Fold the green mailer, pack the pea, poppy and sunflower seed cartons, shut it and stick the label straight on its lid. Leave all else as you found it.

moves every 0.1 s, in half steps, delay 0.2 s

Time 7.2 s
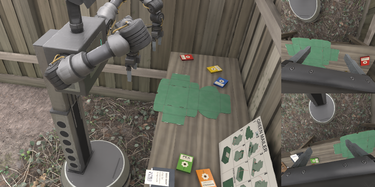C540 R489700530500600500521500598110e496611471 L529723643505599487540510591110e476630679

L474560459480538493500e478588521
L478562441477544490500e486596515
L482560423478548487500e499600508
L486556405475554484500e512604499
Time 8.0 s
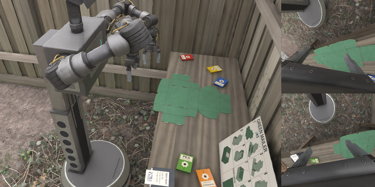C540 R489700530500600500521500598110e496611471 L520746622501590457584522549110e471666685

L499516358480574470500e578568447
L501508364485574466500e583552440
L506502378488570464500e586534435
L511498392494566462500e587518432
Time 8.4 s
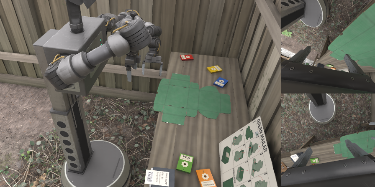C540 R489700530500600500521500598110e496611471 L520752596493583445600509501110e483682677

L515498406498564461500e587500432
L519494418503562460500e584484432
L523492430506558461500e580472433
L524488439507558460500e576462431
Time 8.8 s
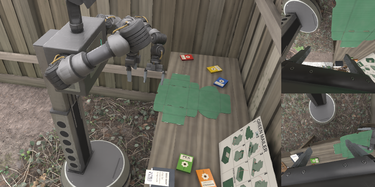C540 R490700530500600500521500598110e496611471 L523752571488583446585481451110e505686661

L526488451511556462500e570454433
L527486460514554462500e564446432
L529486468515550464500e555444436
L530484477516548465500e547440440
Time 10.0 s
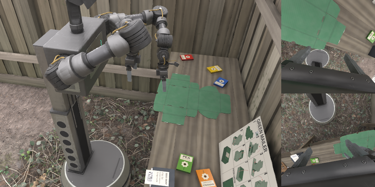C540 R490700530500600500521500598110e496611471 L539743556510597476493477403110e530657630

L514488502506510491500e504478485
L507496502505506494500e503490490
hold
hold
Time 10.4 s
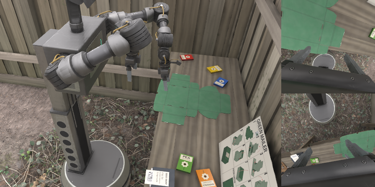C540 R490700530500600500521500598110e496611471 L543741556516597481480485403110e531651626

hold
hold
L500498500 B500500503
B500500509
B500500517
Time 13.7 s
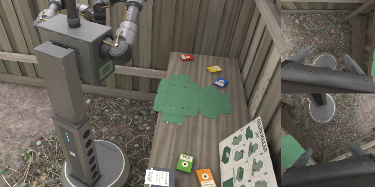C540 R438700610500600500412500547110e497611599 L426741670522597512587486453110e359651677

L504498499 B500500524
R504500499 B500500516
L504500499 B500500507
B503500502
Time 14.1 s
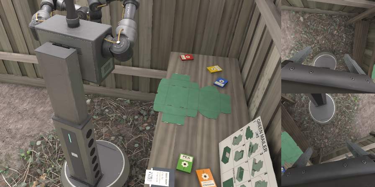C540 R431700612500600500408500539110e490611608 L415741671521597514591486461110e345650671

B512500500
B523500500
B535500500
B544500500
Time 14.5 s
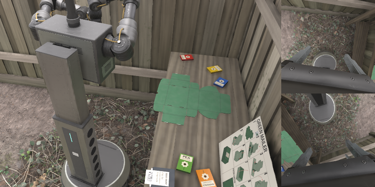C540 R432700615500600501408500539110e491611612 L416740674521597515591486461110e346651675

B554500500
B561500500
B566500500
B570500500
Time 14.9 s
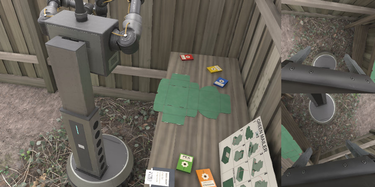C540 R439700632500600500408500539110e497611626 L423741691521597514591486461110e352651688

B570500500
B570500500
B567500500
B563500500
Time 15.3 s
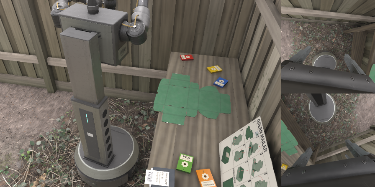C540 R451700659500600500408500539110e508611651 L434741717521597514591486461110e363651714

B557500500
B550500501
B541500501
B529500500
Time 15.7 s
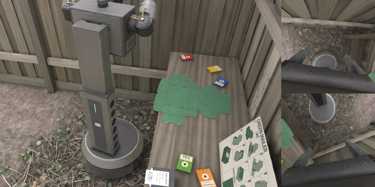C540 R461700682500600500408500539110e518611676 L444741741521597514591486461110e373651738

B519500500
B508500499
B501500496
B498500489
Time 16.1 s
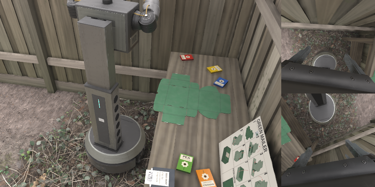C540 R465701693500600500408500539110e523611689 L448741751521597514591486461110e378651751

B499500480
R503500500 B500500471
L505502504 B501500463
B501500456
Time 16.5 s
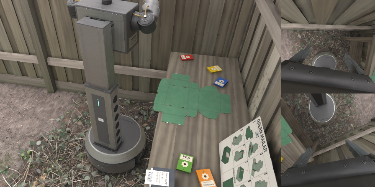C540 R467700691500600500409500542110e525611686 L452740750521597513590486458110e382651752

B500500450
B499500444
L500498497 B500500438
R500500497 B500500431
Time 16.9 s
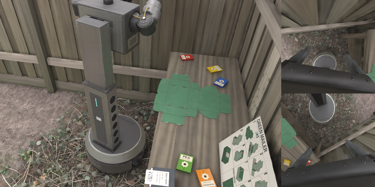C540 R479700687500600500417500555110e535611672 L473741748523597510582486445110e405651761

L504500499 B500500427
R504500499 B500500423
B500500419
B500500416
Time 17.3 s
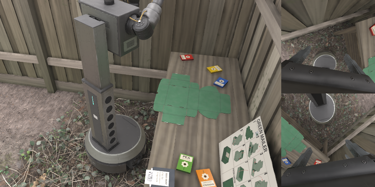C540 R491700680500600500428500569110e543611658 L496741740524597506571486431110e427651765

B500500414
B500500412
B500500412
B500500410
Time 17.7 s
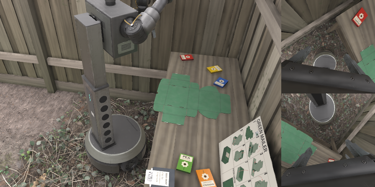C540 R505700666500600500446500584110e550611633 L525741724525597500553486416110e463651765

B500500412
B500500415
B500500416
B500500418
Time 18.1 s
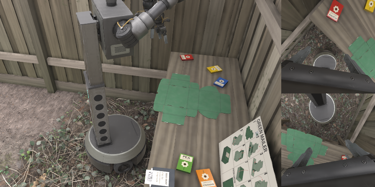C540 R516700650500600500469500595110e551611606 L549741700524597494530486406110e500651755

R500500500 B500500423
B500500429
B500500433
B500500437
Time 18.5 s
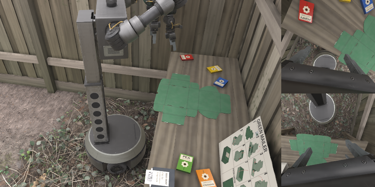C540 R522700633500600500492500600110e546611581 L566741674522597488508486401110e531651739

L498500501 B500500444
B500500452
B500500459
R500500503 B500500466
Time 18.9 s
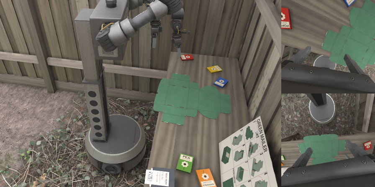C540 R523700619500600500509500600110e538611564 L574741652520597485491486401110e552651721

L500500503 B500500473
B500500481
L500500503 B500500490
R500500503
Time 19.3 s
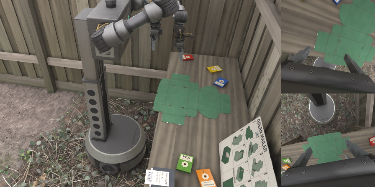C540 R523700611500600500519500598110e532611553 L577741640518597483481486403110e563651708

hold
hold
L498498501
hold
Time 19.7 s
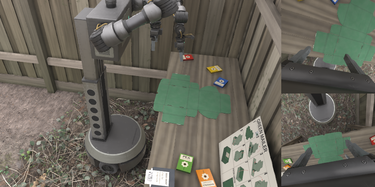C540 R523700611500600500519500598110e531611553 L577741639518597483480486403110e563651707

hold
hold
hold
R518522477500530500495 L511514494501500502492
R537544452503558500489 L522528486501502504484
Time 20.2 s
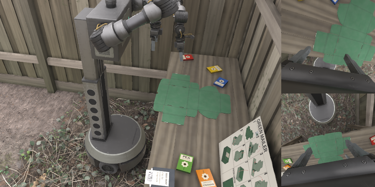C540 R523700611500600500519500598110e531611553 L577741639518597483480486403110e563651708

R551560434503576500500 L531538482503502508500
R554560432503578500494 L533538478503502508492
R552560436502578499500 L533536480504502505500
R549558438502578499495 L530536483504502505492
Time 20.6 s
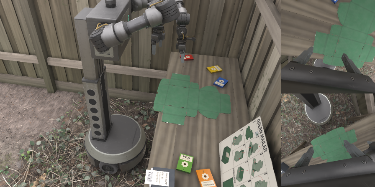C540 R529707604500600501549499587099e535618545 L580745638515597483480486403094e564654705

R547556442502576499500 L528534484504502505500
R549558438503576500494 L530536483502500506493
R550560437503576500500 L530536483502500506500
R552558436503576500495 L530534483502502506493
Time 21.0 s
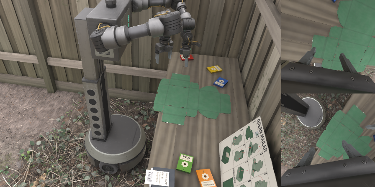C540 R540720591501600503589498545083e538632530 L587753633510598486479488403072e567659696

R550558437503576500500e495548444 L527534482504502505500
R549558438504576502494e492546446 L528532484504502505493
R547556440504576502500e491550452 L526530485
R549558438503576500495e491554454 L526530485501502504493
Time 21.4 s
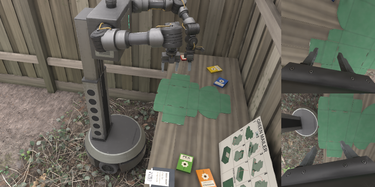C540 R549731579501600504600499500077e538640521 L593759630506599487479489403064e568663690

R549558438503576500500 L526530485502502506500
R550558440504576502494 L525530486504500505495
R552558439504576502500 L522530486502500503500
R549558438502576503495 L520528487502502503500
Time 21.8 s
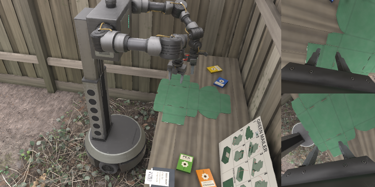C540 R560744566502600506583501445061e536652510 L599766627502599489478490403045e568668679

R549558438502576503500 L514530492
R549558438505578504494 L508530497
R550558440505578504500 L502530499
R548558441505576504496 L499530498
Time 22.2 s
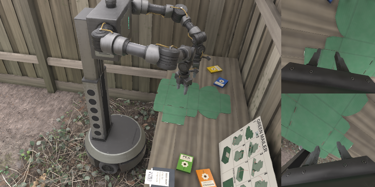C540 R569754555502600506550504414055e534660506 L602771625500600490478491403045e568671673

R547558442502570503500 L500528500
R543562448502564503500 L500530500
R532564466503544500500 L500530500
R518570481502526499500 L500532500
